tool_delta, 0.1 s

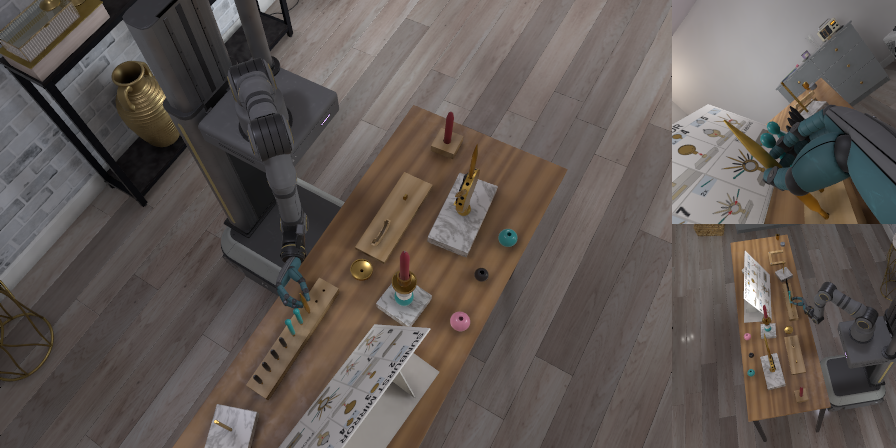R -207 1255 466, 60 0 -80, -80 1 -60, 9, tips 12 29 105, 18 50 105, 3 50 105. Base. Camera 2103, -9 88 47, 99 10 0

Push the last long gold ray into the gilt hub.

R517499499500500499491t500503500i500499500m500497499 B500500500
